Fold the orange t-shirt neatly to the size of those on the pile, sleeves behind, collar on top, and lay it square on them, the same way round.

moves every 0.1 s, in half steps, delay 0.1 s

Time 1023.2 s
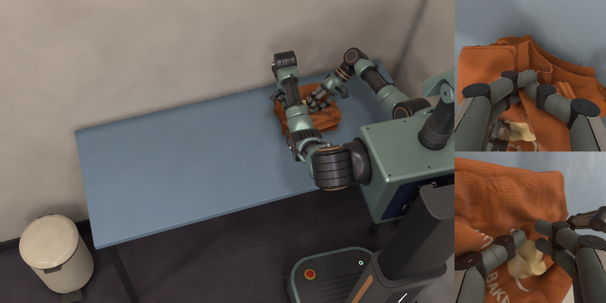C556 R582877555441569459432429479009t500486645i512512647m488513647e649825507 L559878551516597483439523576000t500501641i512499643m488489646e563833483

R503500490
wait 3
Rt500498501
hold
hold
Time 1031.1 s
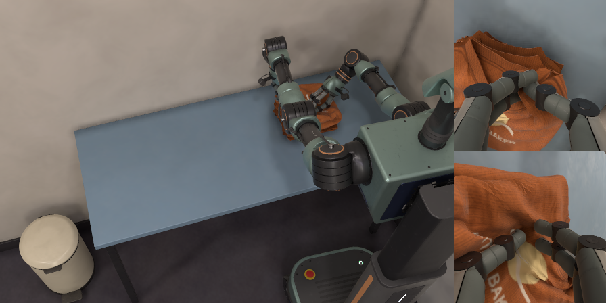C556 R582878554441569459432429479010t500486645i512512647m488513647e649827505 L551876566515598486456520588000t500501641i512500643m488489647e556816496

R502484497 L493506492503500502500
R502478497t500495501i500502500m500502500 L495504496503500502500m500520491
R503476500 L497502498t500492496i500504498m500515494
R503476500t500497500i500503500m500502500 Lt500504502i500494502m500506498
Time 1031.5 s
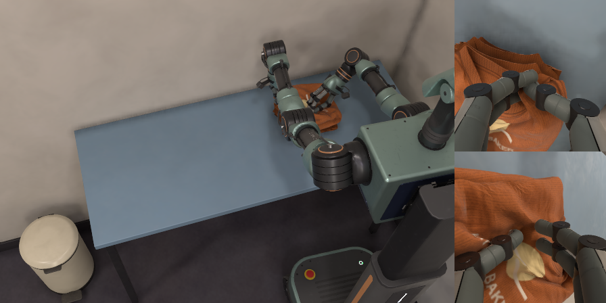C556 R582875553441569459432429479014t500483646i512513647m488514647e649827505 L549878566514598489455516588000t500501641i512500643m488489647e556820493

R504478501500502500500t500499500i500502500 Lt500513504i500487504m500498500
R508478503502502501500t500500499i500503500m500503500 Lt500513504
R511480509503502500500t500501499 L501498496501500498500t500518503i500486502m500493499
R513480513506504499500t500499499i500504500m500504500 Lt500508502i500494501m500496500
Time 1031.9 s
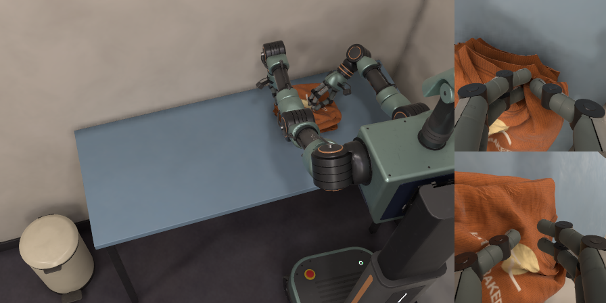C556 R583871554440569459432429480019t500480646i512516647m488516647e649828504 L549878566514599490455515588004t500511645i512490646m488488647e556820493

R516480518506506499500 L501498496502500501500t500508500i500492500m500492500
R519482518507506501500t500497500i500504500m500504500 L501498498502500501500t500503500i500495500m500496500
R520482520508508499500t500497500i500503500 L502498497t500505499i500492500m500493500
R521482522508508499500t500496500i500504500m500504500 Lt500503500i500496500m500496500
